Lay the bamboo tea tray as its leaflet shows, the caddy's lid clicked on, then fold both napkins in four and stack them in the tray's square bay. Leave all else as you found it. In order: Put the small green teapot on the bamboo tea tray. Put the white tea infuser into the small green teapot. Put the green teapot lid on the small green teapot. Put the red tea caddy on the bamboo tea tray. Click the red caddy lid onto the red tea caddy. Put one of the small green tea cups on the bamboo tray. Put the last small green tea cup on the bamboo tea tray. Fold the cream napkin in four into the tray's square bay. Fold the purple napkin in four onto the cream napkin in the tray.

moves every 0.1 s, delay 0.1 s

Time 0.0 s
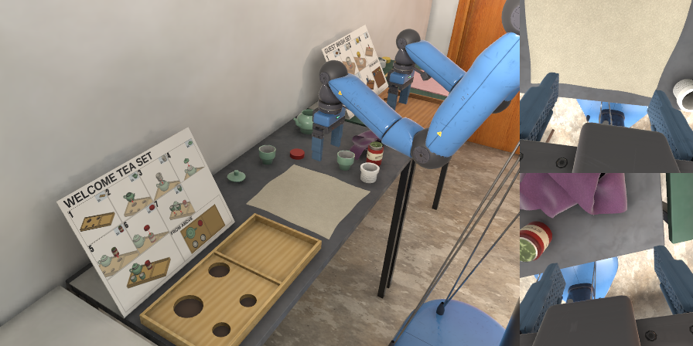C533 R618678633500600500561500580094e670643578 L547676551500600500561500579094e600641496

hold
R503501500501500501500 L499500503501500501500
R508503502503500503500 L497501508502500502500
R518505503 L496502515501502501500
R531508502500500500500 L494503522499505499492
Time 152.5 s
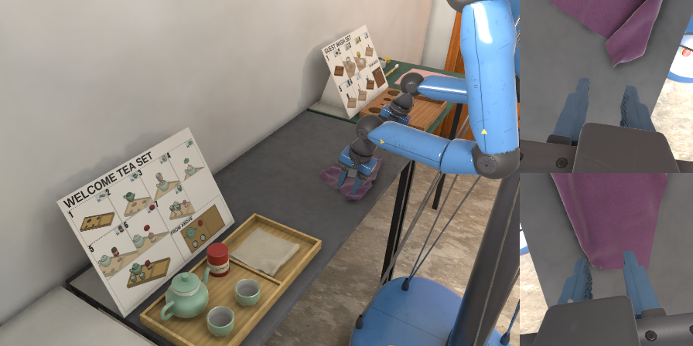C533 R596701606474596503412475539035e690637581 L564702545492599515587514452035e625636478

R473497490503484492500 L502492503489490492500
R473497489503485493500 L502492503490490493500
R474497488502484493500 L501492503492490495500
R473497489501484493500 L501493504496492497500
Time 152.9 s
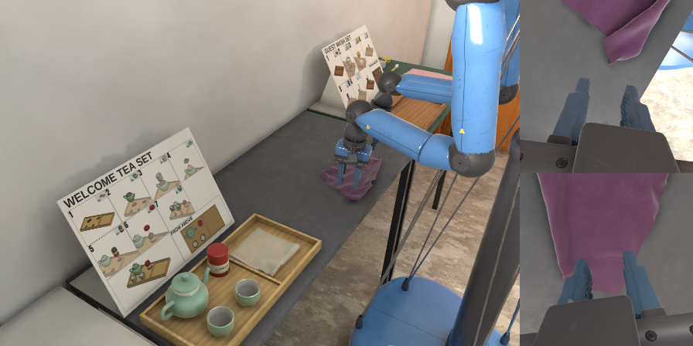C533 R584700601484599502402484515035e674641587 L564699547499600501594501465035e616639484

R472498490501484493500 L500494504499496499500
R472498489501484493500 L500497502500498500500
R473497489501484493500
R473497489500484493500 L500500500
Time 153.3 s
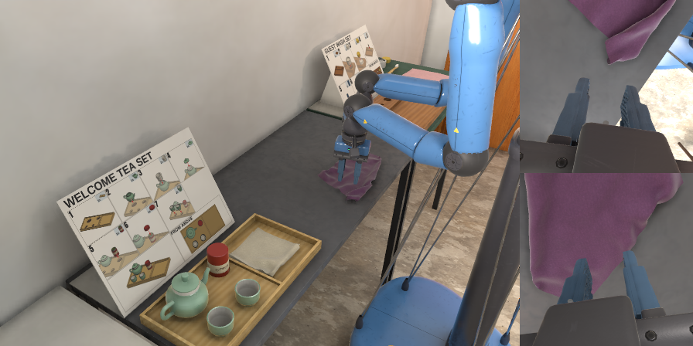C533 R571699597495600501401495490035e656641589 L565698548499600500595501468035e615639485

R473498489499484494500
R472498489500484496500
R471498489500484498500
R474497490500485500500
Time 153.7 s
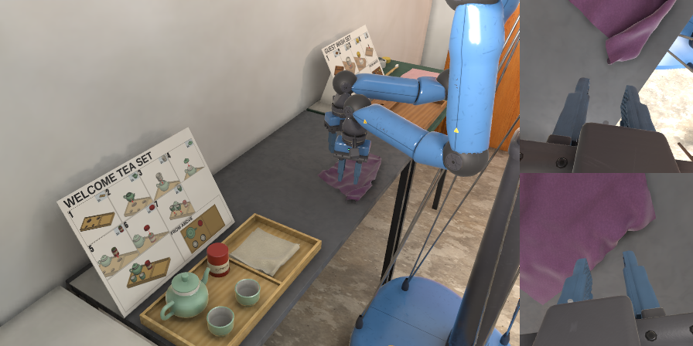C533 R559698592501600500406501466035e640638590 L564698548499600500595501468035e615639485

R478498491500488501500
R483499493500493501500
R487498495
R493499497
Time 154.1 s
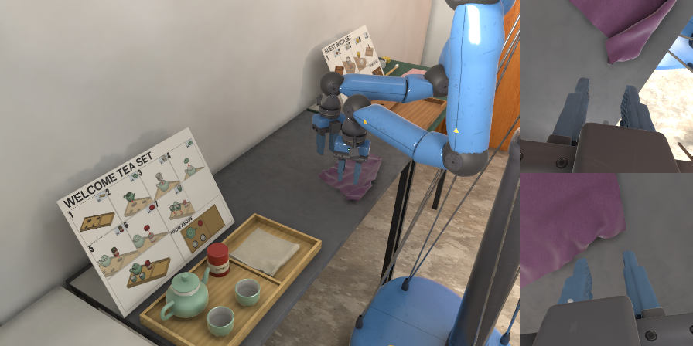C533 R552698590500600500409500458035e632635589 L564698548499600500595501468035e615639485

R498500499
hold
hold
L501500500500502500495
R500502500 L501501500500505500500
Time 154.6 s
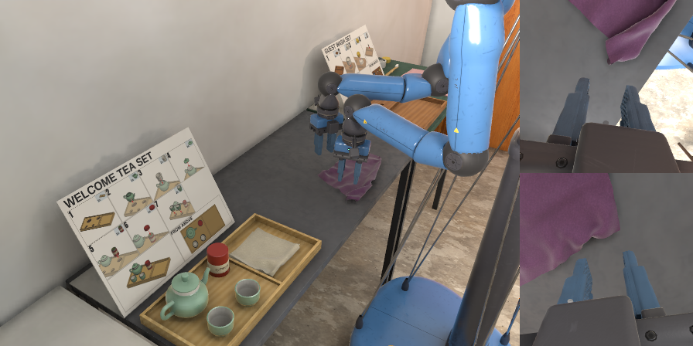C533 R551698589500600500409500458035e631635589 L565698548499600500594501465035e615639485

R500504499500499500500 L501502501500510500500
R501505498 L501502501500514500500
R502507497500499500500 L501503501500516500500
R502509497500498500500 L502504501500517500500
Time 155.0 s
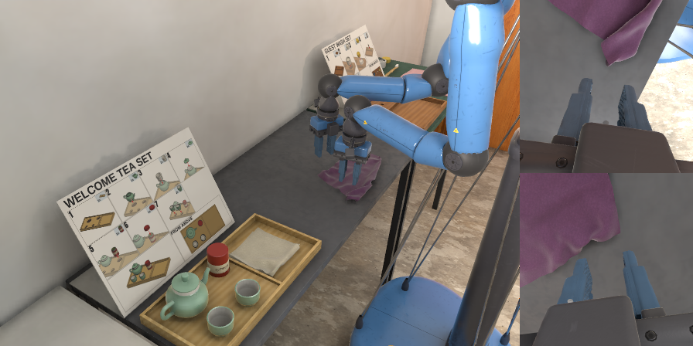C533 R552700589500600500410500457035e632635589 L565699548500600500586500449030e615639485

R502511497500498500500 L502503502500518500500
R502513496500498500500 L502503502500519500500
R502514496500498500500 L502504501500518500500
R502513496500498500500 L501504501500518500500
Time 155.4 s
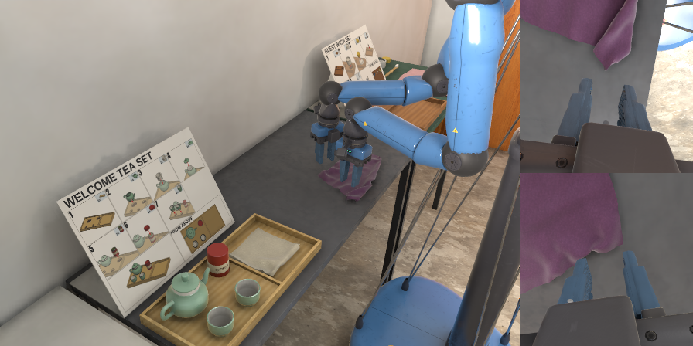C533 R553707587500600500412500453035e632635588 L566701549500600500566500425030e615639485

R501512497500498500500 L501503501500518500500
R501510498500498500500 L501503501500518500500
R501509499 L502504501500518500500
R501508499 L501504501500518500500
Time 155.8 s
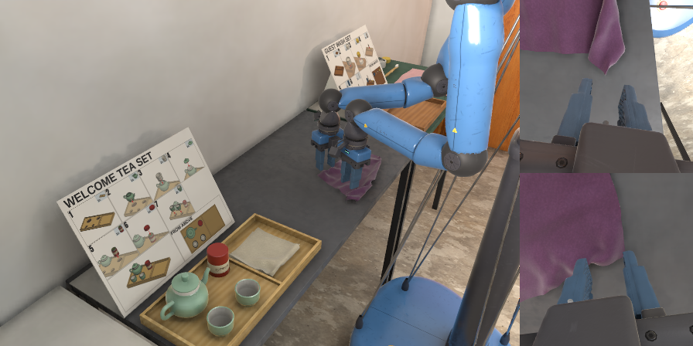C533 R553711586500600500413500451035e631635588 L566702549500600500545500411030e615639485

R501507499 L501503501500516500500
R501508499 L501504501500513500500
R500508500 L502510501500507500500
R500507500 L502517501500503500500
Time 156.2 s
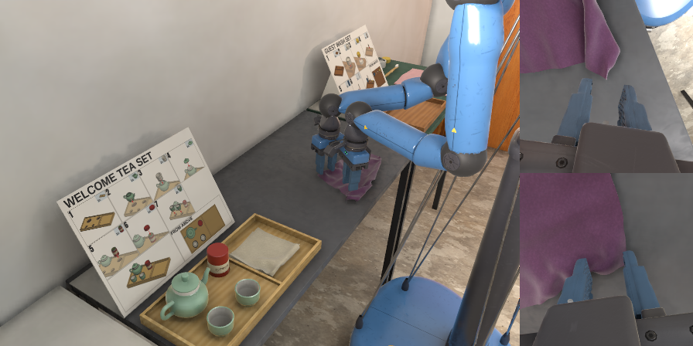C533 R553715586500600500413500451035e630635588 L567706549500600500527500404030e614639485

R500507500 L501520501
R500506500 L500520501
R500504500 L500518500
R500502500 L501514499
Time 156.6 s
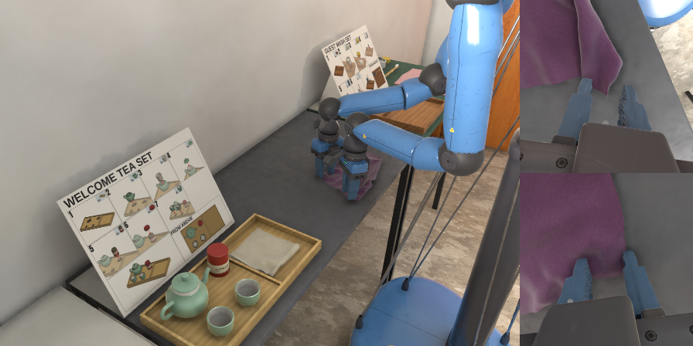C533 R553717586500600500413500452035e629634588 L567715550500600500526500403030e613640486

R500501500500500500497 L501507499
R501501500500500500509
hold
R500501500
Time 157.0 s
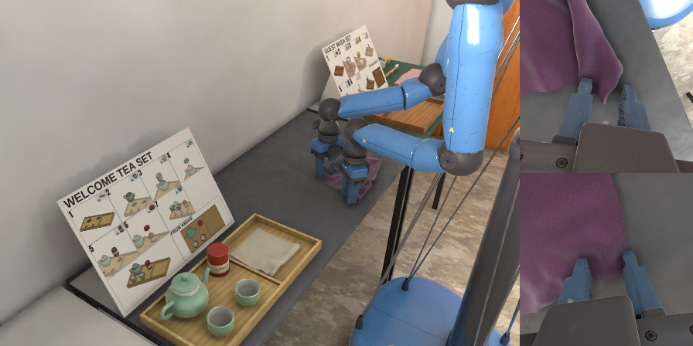C533 R553717586500600500413500452034e629634588 L567716550500600500526500404030e613640486

hold
hold
hold
L500500500500500500470
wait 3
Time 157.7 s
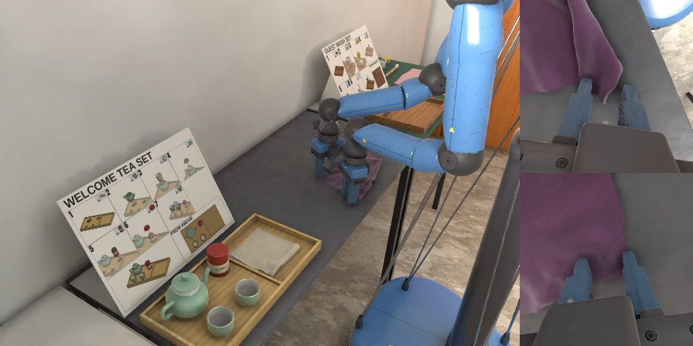C533 R553717586500600500413500452034e629634588 L567716550500600500526500404012e613640486

hold
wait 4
R500502500
R500503500
hold
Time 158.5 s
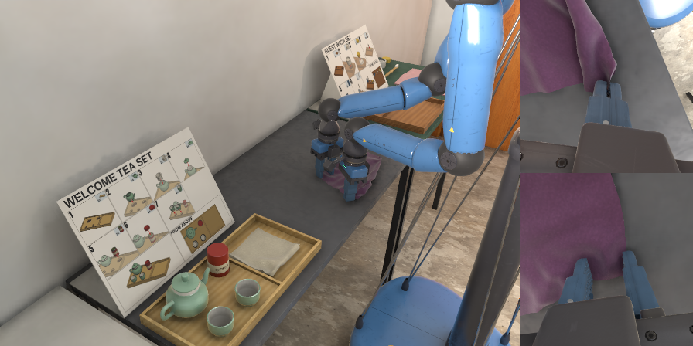C533 R553717586500600501413500452034e629634588 L567716550500600500526500404002e613640486

R500503500499500500490
R500503501499500500490
R500503501500500500490
hold
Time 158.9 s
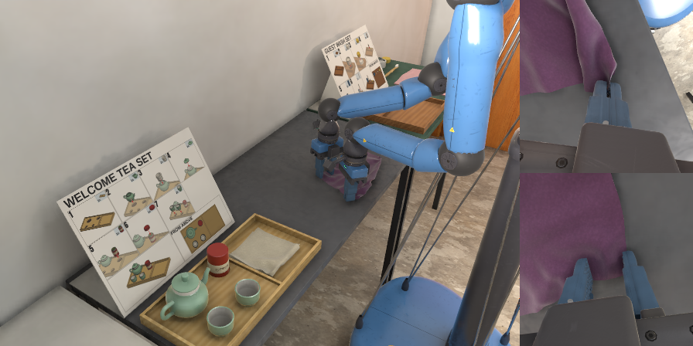C533 R553717586501600501412501452024e629634588 L567716550500600500526500404002e613640486

R500503500499500501490
R500503500499500501490
R500503500500500500490
hold
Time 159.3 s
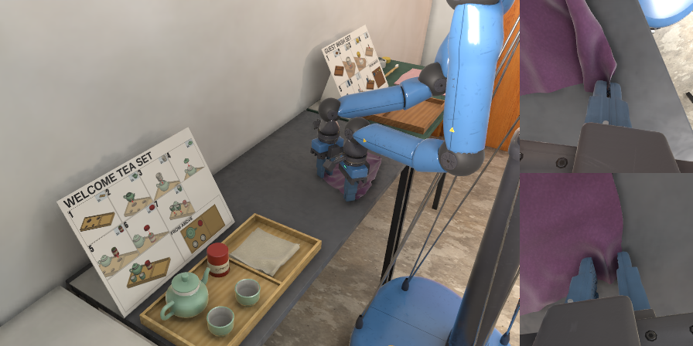C533 R553717586500600500412500452024e629634588 L567716550500600500526500404002e613640486

hold
R500503500499500500493
R500503500499500500493
hold
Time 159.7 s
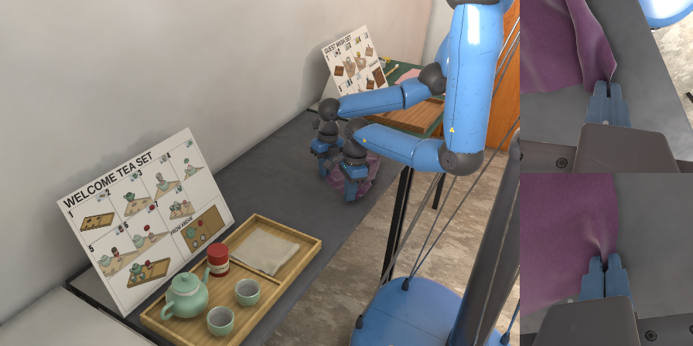C533 R553717586500600500412500452006e629634588 L567716550500600500526500404002e613640486

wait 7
R500499500
R500498500
R500499500500500501495
hold
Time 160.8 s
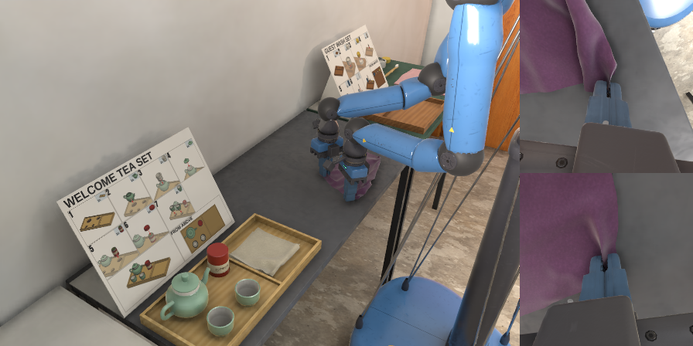C533 R553717586500600500412500452005e629634588 L567716550500600500526500404002e613640486

L500500500
hold
hold
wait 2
R500494500500500500506 L500495500500500500506
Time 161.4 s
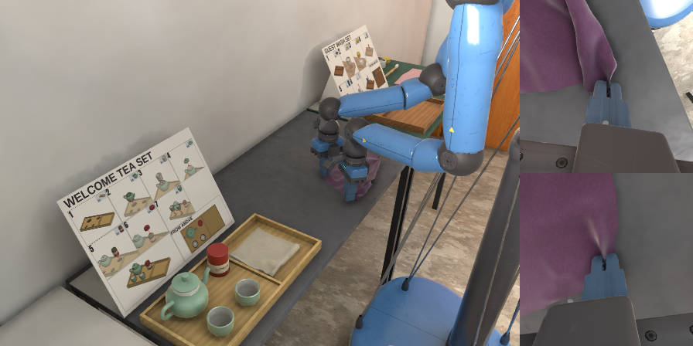C533 R553717586500600500412500452002e630634588 L567716550500600500526500404002e613640486

R501487500 L500487500
R502475500 L500476500
R502464501499502500500 L501466500501501501500
R505457505497505500500 L501458500502503502500
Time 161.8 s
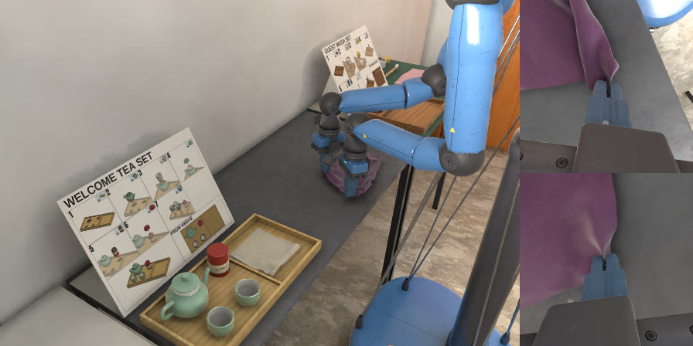C533 R553706586499600499412499453002e633636588 L567706550499600501526501403002e615639485

R509454508496507500500 L501455500503505503500
R512455511494511500500 L500457501504506503500
R516460513492514501500 L500460502505508504500
R518466515492515502500 L500466502507509504500
